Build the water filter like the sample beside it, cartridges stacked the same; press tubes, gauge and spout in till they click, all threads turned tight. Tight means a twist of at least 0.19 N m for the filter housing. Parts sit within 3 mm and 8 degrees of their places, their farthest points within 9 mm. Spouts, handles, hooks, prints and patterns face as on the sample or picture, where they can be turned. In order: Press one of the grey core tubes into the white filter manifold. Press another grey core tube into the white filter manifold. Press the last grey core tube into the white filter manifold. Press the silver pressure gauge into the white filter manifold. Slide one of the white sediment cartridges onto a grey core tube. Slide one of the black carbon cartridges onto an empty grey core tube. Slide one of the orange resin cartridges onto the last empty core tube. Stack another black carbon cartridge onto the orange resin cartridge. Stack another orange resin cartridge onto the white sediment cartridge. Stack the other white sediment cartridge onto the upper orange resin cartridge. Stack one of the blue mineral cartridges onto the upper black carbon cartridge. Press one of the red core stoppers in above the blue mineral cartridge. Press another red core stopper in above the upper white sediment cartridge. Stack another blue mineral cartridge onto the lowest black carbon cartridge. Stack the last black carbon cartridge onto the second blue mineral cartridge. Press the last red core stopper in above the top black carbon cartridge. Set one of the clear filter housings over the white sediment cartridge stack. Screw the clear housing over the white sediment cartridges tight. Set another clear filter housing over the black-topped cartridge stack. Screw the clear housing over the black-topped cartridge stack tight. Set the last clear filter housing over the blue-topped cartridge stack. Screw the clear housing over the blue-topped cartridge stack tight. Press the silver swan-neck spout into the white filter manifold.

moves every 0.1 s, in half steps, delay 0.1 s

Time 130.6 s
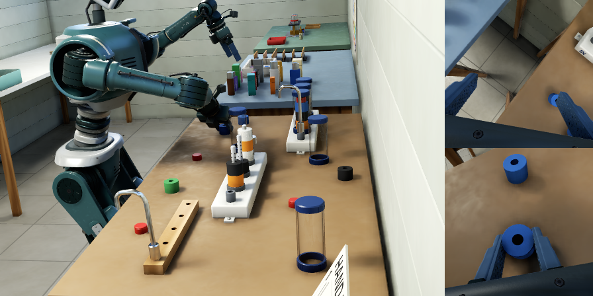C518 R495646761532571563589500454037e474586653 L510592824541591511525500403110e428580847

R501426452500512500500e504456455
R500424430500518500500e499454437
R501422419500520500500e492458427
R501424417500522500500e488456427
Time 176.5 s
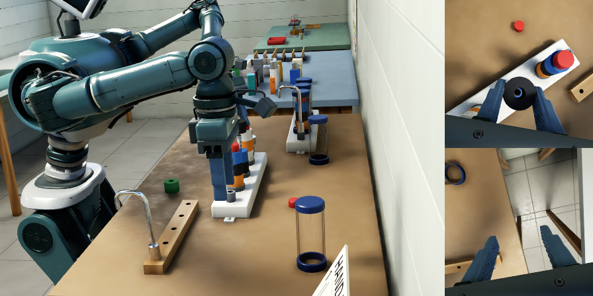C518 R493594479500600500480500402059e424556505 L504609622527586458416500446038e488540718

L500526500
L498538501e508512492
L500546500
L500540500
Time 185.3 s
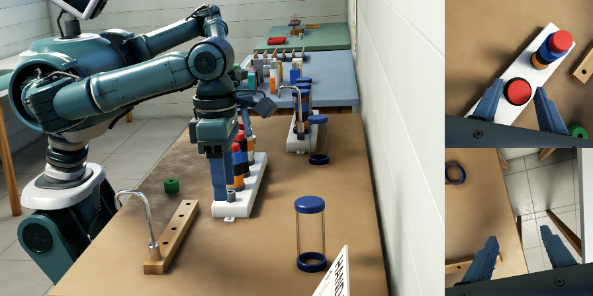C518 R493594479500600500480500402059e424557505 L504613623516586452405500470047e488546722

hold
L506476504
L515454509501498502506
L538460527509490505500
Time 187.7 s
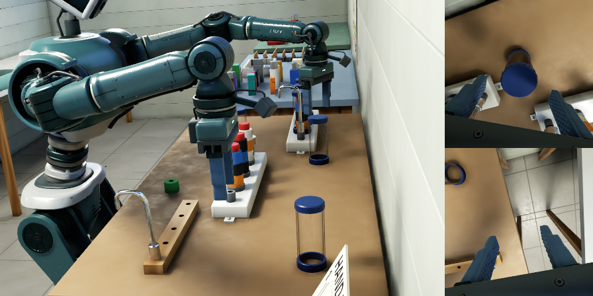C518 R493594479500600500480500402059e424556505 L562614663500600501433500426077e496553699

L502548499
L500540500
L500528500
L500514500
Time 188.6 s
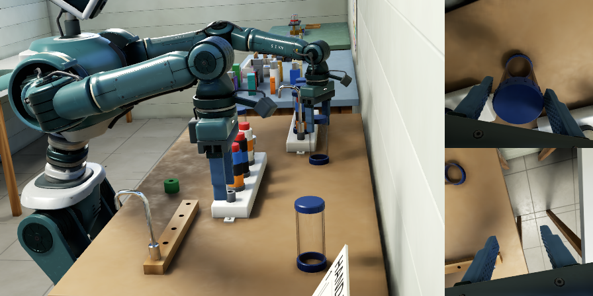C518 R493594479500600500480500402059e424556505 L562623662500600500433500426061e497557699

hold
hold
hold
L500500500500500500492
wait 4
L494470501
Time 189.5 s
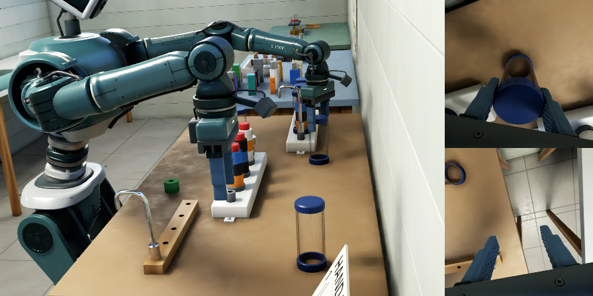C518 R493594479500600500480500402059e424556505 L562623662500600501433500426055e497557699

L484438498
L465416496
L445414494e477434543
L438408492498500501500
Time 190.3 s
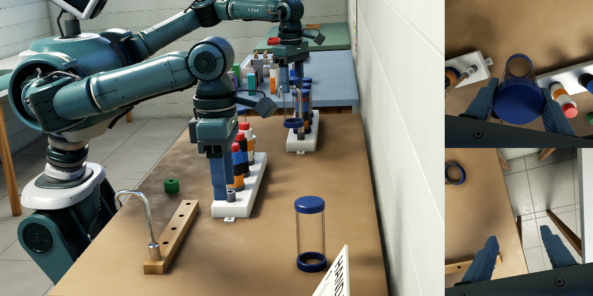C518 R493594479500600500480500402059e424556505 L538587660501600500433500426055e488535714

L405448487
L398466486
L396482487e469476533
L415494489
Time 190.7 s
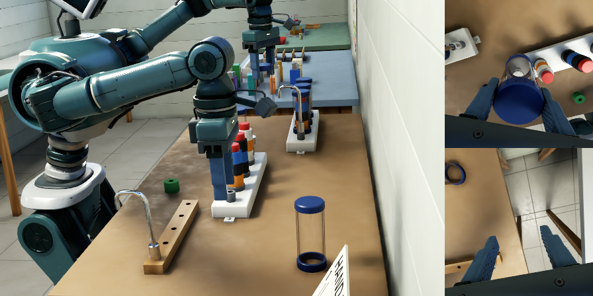C518 R493594479500600500480500402059e424557505 L517580657501600500433501426055e480529722

L440500492
L470502496
L491500500
hold
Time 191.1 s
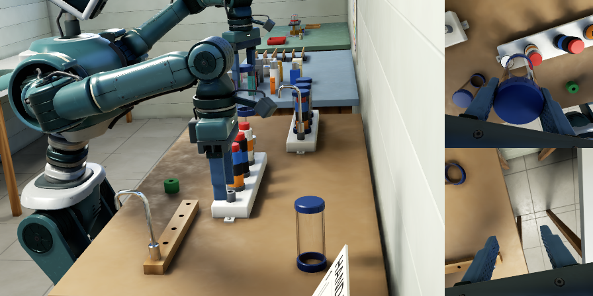C518 R493594479500600500480500402059e424557505 L511580657500600500433500426055e478528725

hold
L497498477
L491502456
L490514452
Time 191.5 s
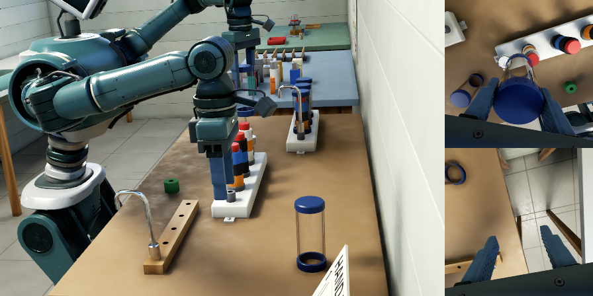C518 R493594479500600500480500402059e424557505 L510581652500600500433500426055e480527721

L492530462
L496554480
L500574496e514520496
L500582500
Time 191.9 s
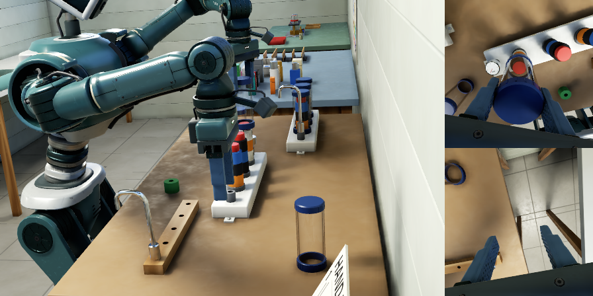C518 R493594479500600500480500402059e424557505 L509591647500600500433500426055e483530718

L500582500
L500570500
L499556503
L499538503
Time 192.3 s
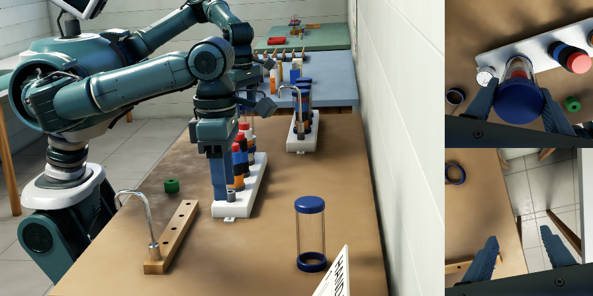C518 R493594479500600500480500402059e424557505 L509607647500600500433500426055e486536717

L500526500
L500520500
L500518500
L500510500
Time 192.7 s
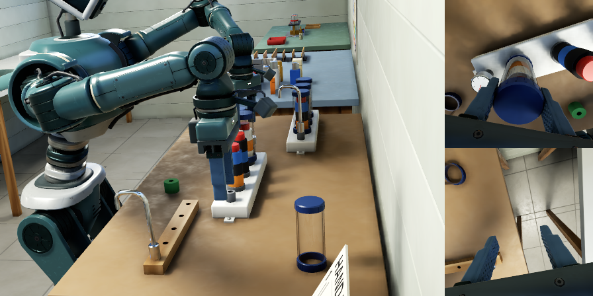C518 R493594479500600500480500402059e424557505 L509612647500600500433499426056e488538717

hold
L501502502
hold
L501502502502506499500
L501502502500542500500e502504499
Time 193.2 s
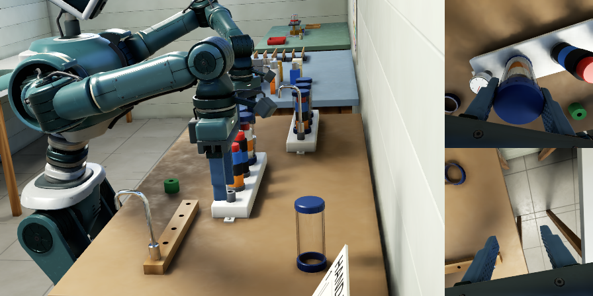C518 R493594479500600500480500402059e424557505 L509612647500600500432500427055e488538717

L501502502500582500500
L501502502500600500500
L502502504501604502500e503512503
L502502504501604502500
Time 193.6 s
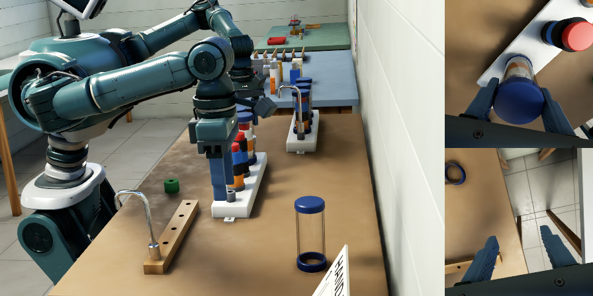C518 R492594479500600500480500402059e424556505 L508612647500600500400500496055e488540718

L503502503501604502500
L503502503501604502500
L503502503501604502500e503514503
L503502503501606502500
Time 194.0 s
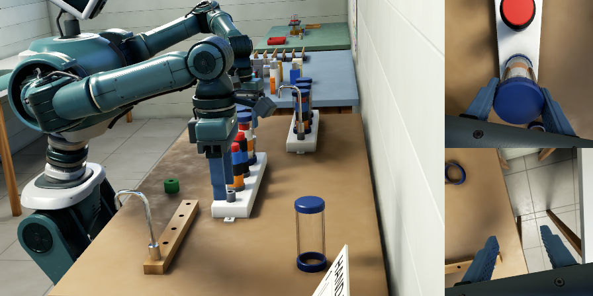C518 R492594479500600500480500402059e424556505 L508613647501600500425501566055e489544719

L503502503501604502500
L505502502501604502500e502508499
L505502502501606502500
L505502502503604501500
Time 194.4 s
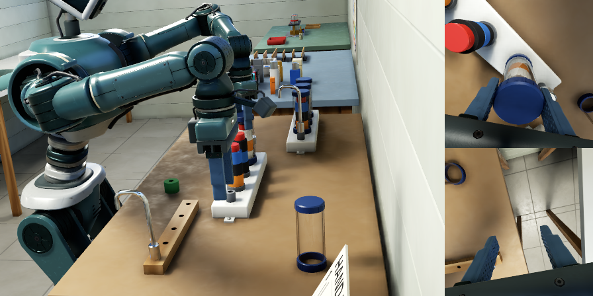C518 R492594479500600500480500402059e424557505 L508613647501600499484501599055e489546720

L505502502503602501500
L504502500503602501500e504508498
L504502500503604501500
L504502500503606501500
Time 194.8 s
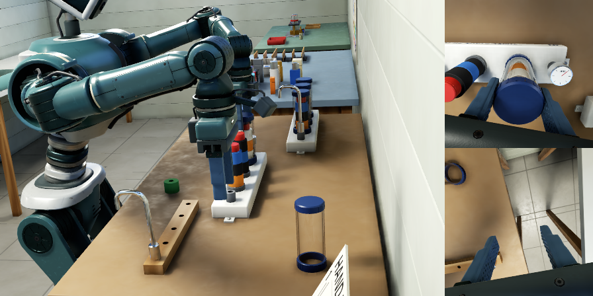C518 R492594479500600500480500402059e424556505 L508613647500600499565500576055e490548720

L504502500500598500500e502504495
L504502498500562500500
L504502498500524500500
hold
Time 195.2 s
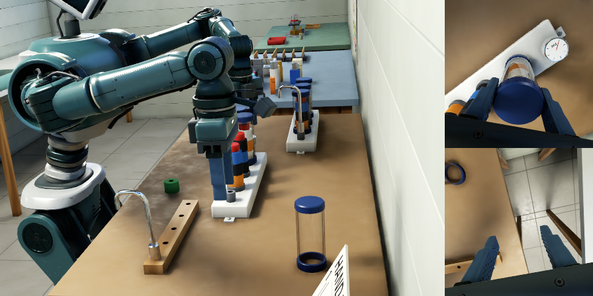C518 R492594479500600500480500402059e424557505 L508613647500600499588500548055e490549720

hold
L502500499
hold
hold
hold
L500500500
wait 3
L500500500500500500513
hold
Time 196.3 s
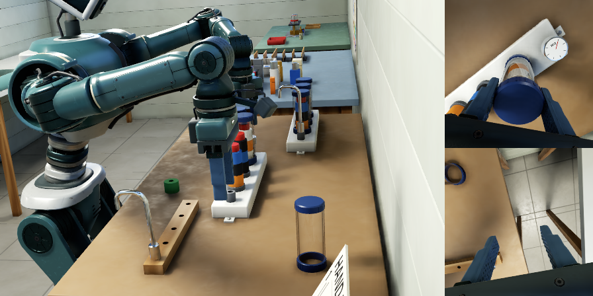C518 R493594479500600500480500402059e424557505 L508613647500600499588500547057e490549720

hold
hold
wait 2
L502500499
L502500499500472500500
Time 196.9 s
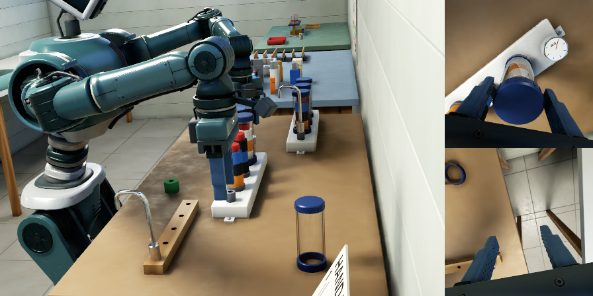C518 R493594479500600500480500402059e424557505 L508613647500600499587500549068e490549720

L501500497502428499500
L500500500502400499500
L500500500500392500500e497488499
L500500500499390498500
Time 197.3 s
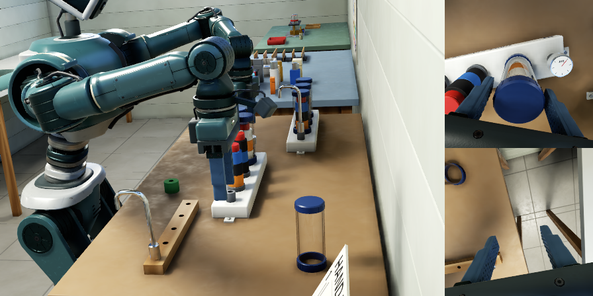C518 R493594479500600500480500402059e424557505 L508613647500600500532500595068e490548720

L502498499499390498500
L500500500500390500500e497484497
L501500502500392500500
L500500500501390497500
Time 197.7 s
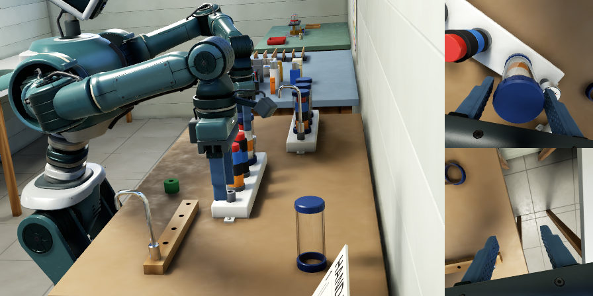C518 R493594479500600500480500402059e424557505 L509613647500600500461500592068e489545719

L500500500501392497500
L500500500500390500500e498484495
L500500500500392500500
L500500500499392498500
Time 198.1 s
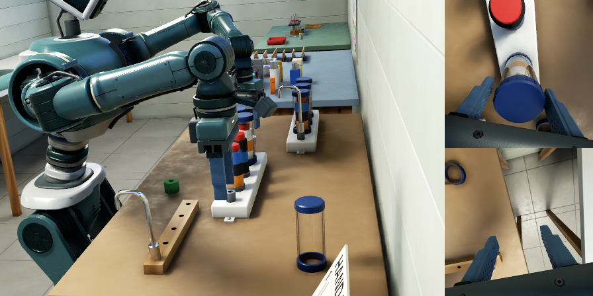C518 R493594479500600500480500402059e424556505 L509613647500600500403500526068e489542718

L500500500499392498500e496486495
L500500500500392500500
L500498500502390499500
L500500500502392499500e495480493
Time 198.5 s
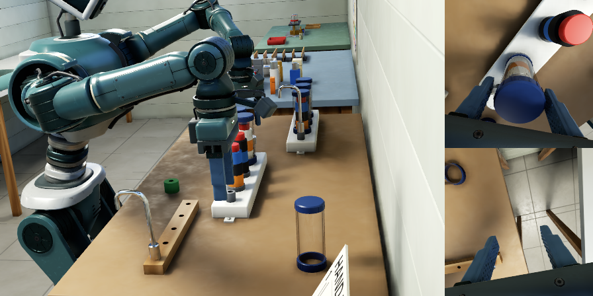C518 R493594479500600500480500402059e424557505 L509613647500600501415500447068e488539717

L500500500499392498500
L500500500499390498500
L500500500500392500500e494480492
L500500500500392500500
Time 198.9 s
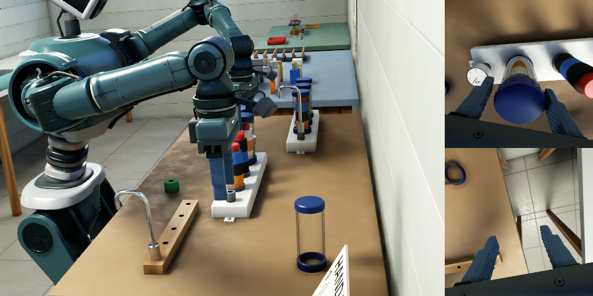C518 R493594479500600500480500402059e424557505 L508613647499600500471500404068e487535716

L500500500502392499500
L498500501502390499500
L500498500499392498500e490474487
L500500500499392498500e495488493
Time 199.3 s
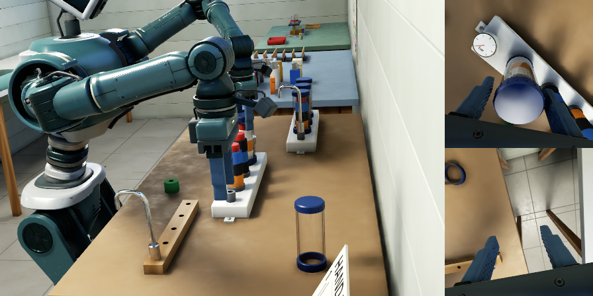C518 R493594479500600500480500402059e424557505 L509613647500600499558499418068e485530714

L500500500500394500500
L500500500500390500500
L502498499502392499500
L500500500500420500500
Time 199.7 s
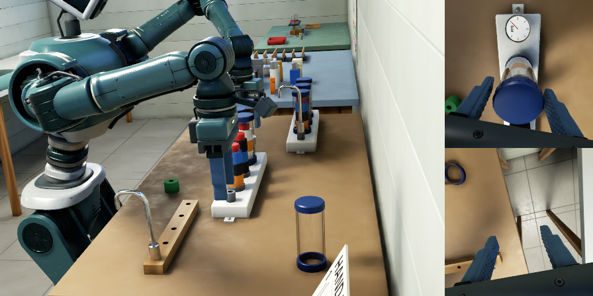C518 R493594479500600500480500402059e424557505 L509612647500600500597500476068e484527712

L500500500500462500500
L500500500
L500500500500500500481
hold
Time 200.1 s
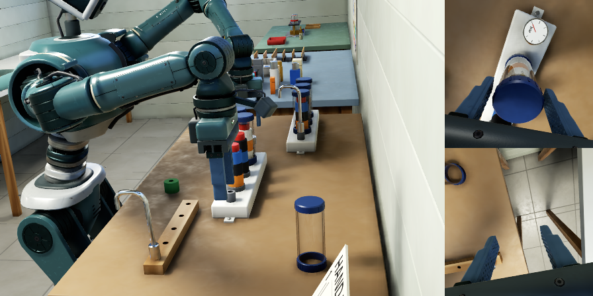C518 R493594479500600500480500402059e424557505 L508613647500600500600500493066e483526711

hold
hold
hold
L502500499500530500492
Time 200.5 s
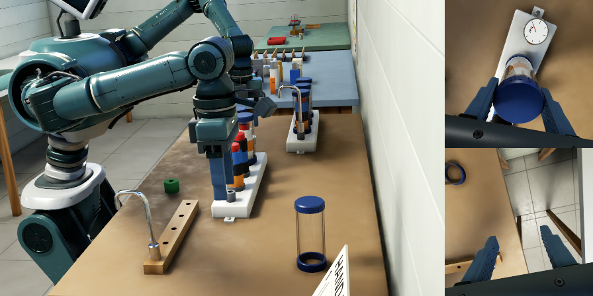C518 R493594479500600500480500402059e424557505 L508613647500600499600500490056e483526711

L500500500500574500500
L500500500500602500500
L500500500500608500500
L500500500501610502500
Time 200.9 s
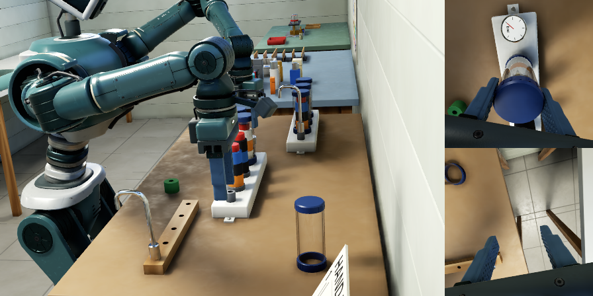C518 R493594479500600500480500402059e424557505 L508613647500600500574500433056e485531714

L500500500501610502500
L500500500501610502500
L500502500501608502500e507518506
L500502500501610502500
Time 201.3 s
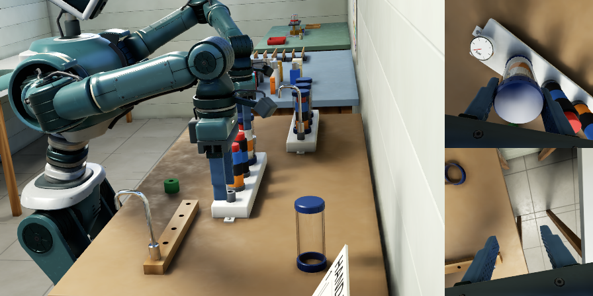C518 R493594479500600500480500402059e424557505 L509613647500600500501500400056e487536716

L500502500501610502500
L501502502502612504500
L501502502502610504500e505514502
L501502502501610502500
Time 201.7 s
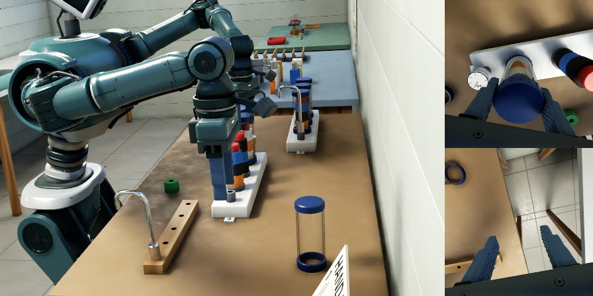C518 R492594479500600500480500402059e424556505 L508613647500600500421500439056e488540717

L501502502501612502500
L501502502501610502500
L501502502501610502500e502510504
L501502502501610502500
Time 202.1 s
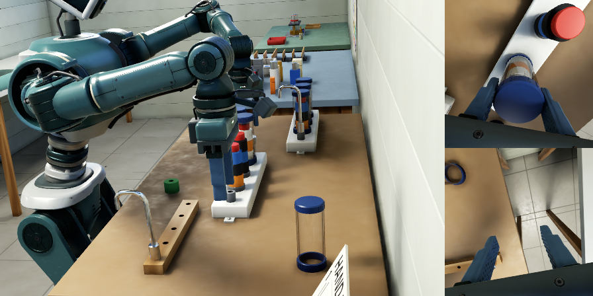C518 R492594479500600500480500402059e424557505 L508613647501600500401501517056e489543718

L501502502501610502500
L501502502501610502500
L501502502502610504500e503510501
L501502502502608504500
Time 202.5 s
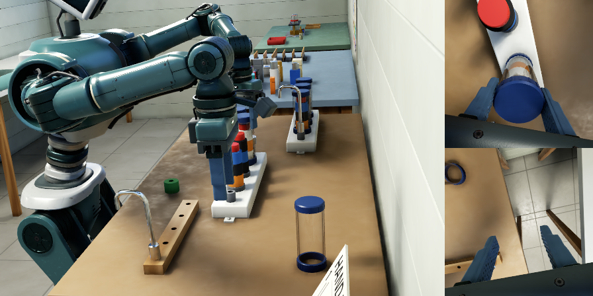C518 R492594479500600500480500402059e424557505 L508613647501600500445501584056e489546719

L501502502502610504500
L501502502502610504500e504510498
L501502502503610503500
L501502502503610501500
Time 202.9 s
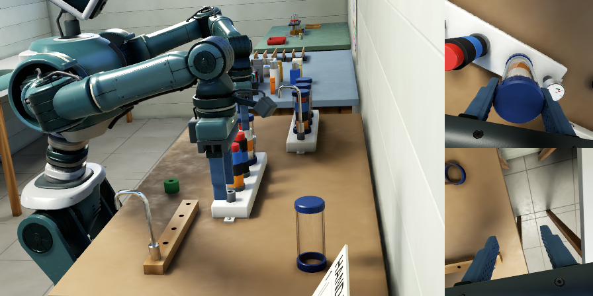C518 R493594479500600500480500402059e424556505 L508613647501600499514501599056e490548720

L501502502503610501500
L501502502503608501500e502502495
L501502502503610501500
L502502499503582501500
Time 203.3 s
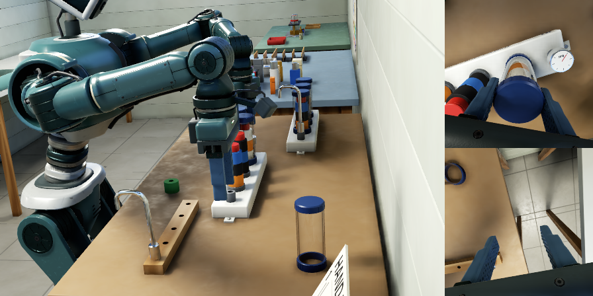C518 R492594479500600500480500402059e424557505 L508613647500600499582501557056e490550721

L502502499502538499500
L502502499502508499500
hold
L502502499502500499512
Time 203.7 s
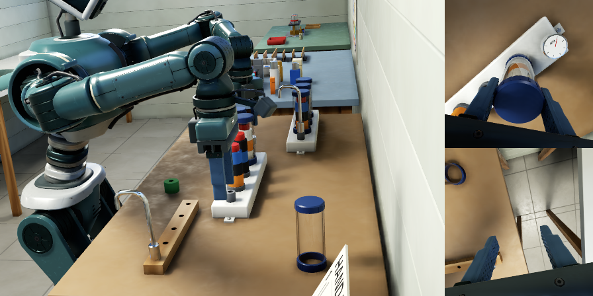C518 R493594479500600500480500402059e424557505 L508613647500600499590501543056e490551720

hold
hold
L500500500
hold
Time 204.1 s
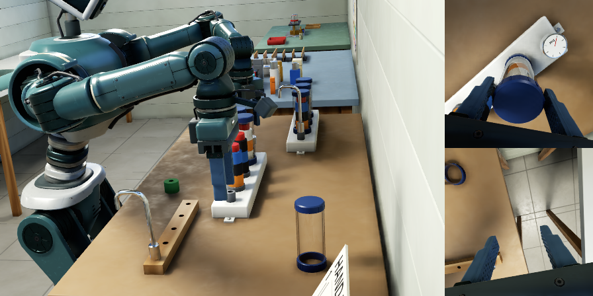C518 R493594479500600500480500402059e424557505 L509613647500600500590500543068e490551720

L498498501500470500500
L500498500499426498500
L500500500499400498500e497488499
L500500500500392500500
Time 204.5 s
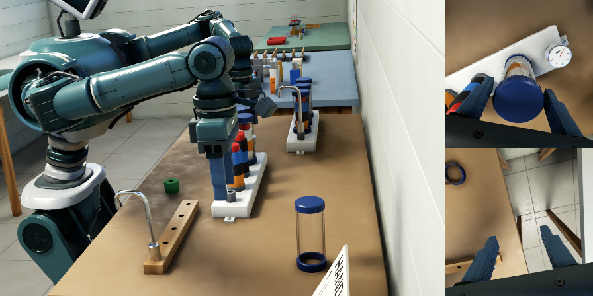C518 R493594479500600500480500402059e424557505 L509613647501600500562500578068e490550720

L500498500500390500500
L500500500500390500500
L500500500502390499500e498486496
L500500500502390499500
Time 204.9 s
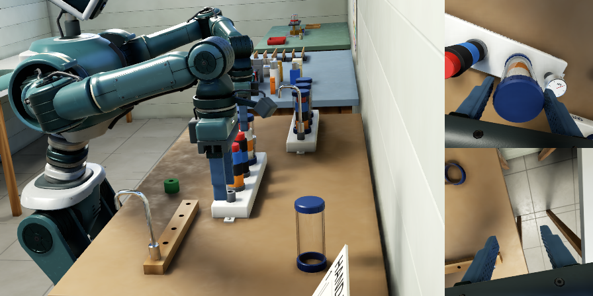C518 R493594479500600500480500402059e424557505 L508613647500600500485500599068e490547719

L500500500499390498500
L500500500499392498500e497484497
L500498500499390498500
L500498500500390500500
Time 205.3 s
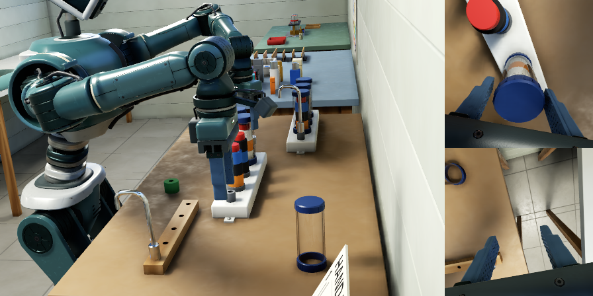C518 R493594479500600500480500402059e424557505 L509613647500600500417500556068e489544719

L500502500500390500500
L500500500502390499500e498484495
L500500500502390499500
L500500500501390497500
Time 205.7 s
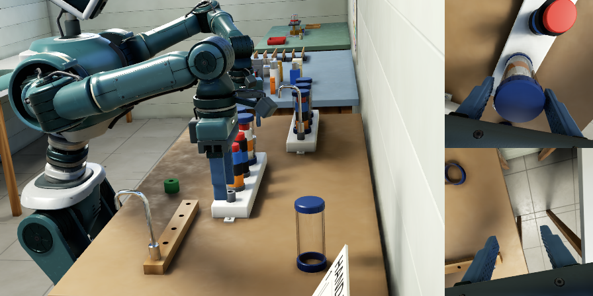C518 R493594479500600500480500402059e424556505 L509613647499600501403500477068e489542718

L500500500499392498500e494482496
L500500500499390498500
L500498500500390500500
L500500500500392500500
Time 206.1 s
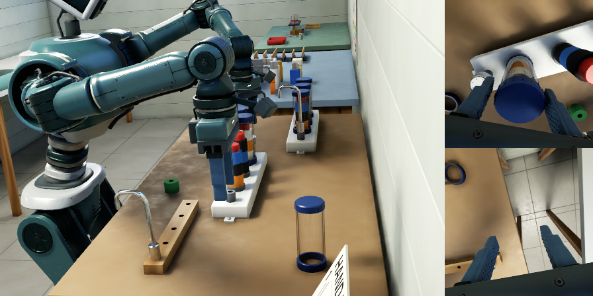C518 R493594479500600500480500402059e424557505 L508613647499600500450500414068e488538717

L500500500502390499500e495480493
L500500500502390499500
L500500500499388498500
L500500500499392498500e492478492
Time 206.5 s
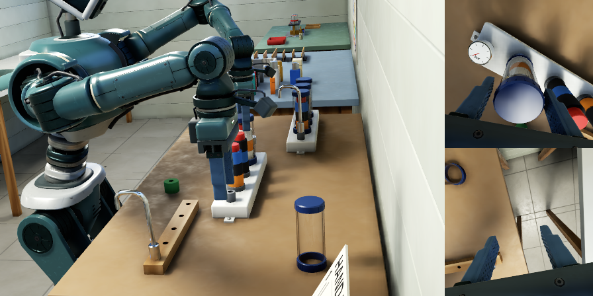C518 R493594479500600500480500402059e424557505 L509613647500600500530500405068e487535716

L500500500500392500500
L500498500500390500500
L500500500502390499500
L500500500502392499500e490472482
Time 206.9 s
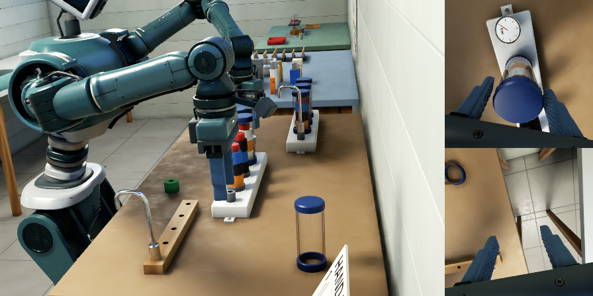C518 R493594479500600500480500402059e424557505 L508613647500600500594500466068e485530713

L500500500500420500500
L500500500500462500500
hold
L500500500500500500482
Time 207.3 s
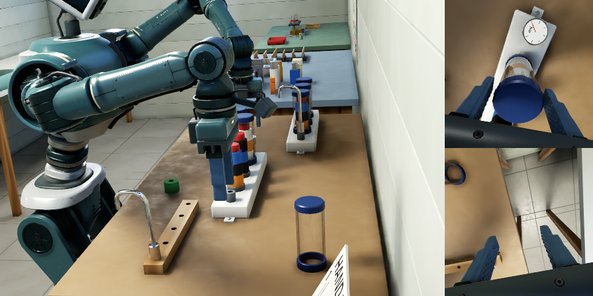C518 R493594479500600500480500402059e424557505 L509613647500600500600500492068e484527712

hold
hold
hold
hold
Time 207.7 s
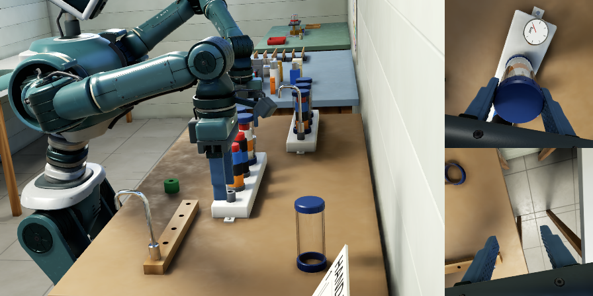C518 R493594479500600500480500402059e424557505 L508613647500600500600500492055e484527712

L502500499500528500500
L502500499500574500493
L500500500498602501500
L500500500498610501500
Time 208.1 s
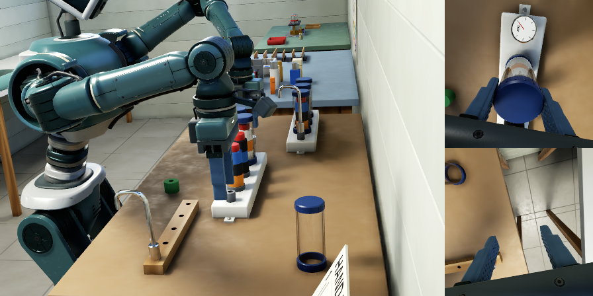C518 R493594479500600500480500402059e424557505 L508613647500600500586500449055e485530714

L500500500501610502500
L500500500501610502500e507518506
L500500500501610502500
L500500500501610502500
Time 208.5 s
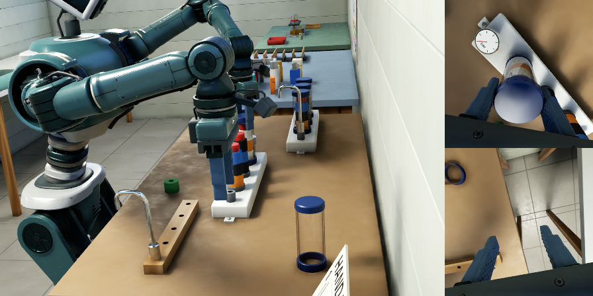C518 R493594479500600500480500402059e424557505 L509613647500600500511500401055e487535716

L498500501501608502500
L498500501501610502500e504514505
L498500501502610504500
L499500503502610504500
